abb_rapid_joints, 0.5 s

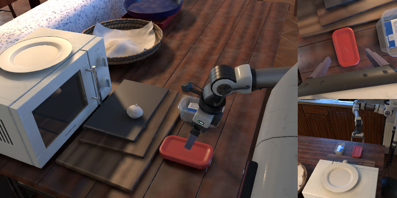R joints 7 99 -92 116 -90 67 22, 517 414 885, 0 31 -95, 100 -2 0, 107. Torso joints 594. Camera -158 212 1561, 70 37 -61, 42 -91 -6
MoveAbsJ [6.7,98.7,-91.9,116.0,-89.6,67.4,21.5], vmax, fine, tool0;
g_MoveTo 107.0;
Set_torso [593.7];

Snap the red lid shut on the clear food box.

MoveAbsJ [6.7,97.4,-93.1,116.5,-90.2,66.5,20.0], vmax, fine, tool0;
